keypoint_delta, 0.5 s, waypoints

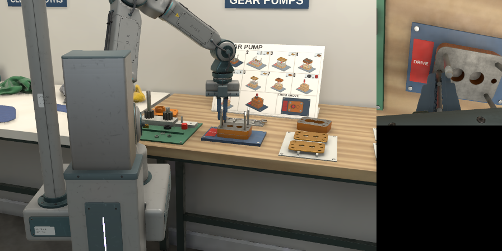R 112 425 1413, 0 100 0, 100 0 -6, 6. Camera 492, 0 31 95, 100 1 0

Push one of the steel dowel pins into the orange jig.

R500503500507501500494501500
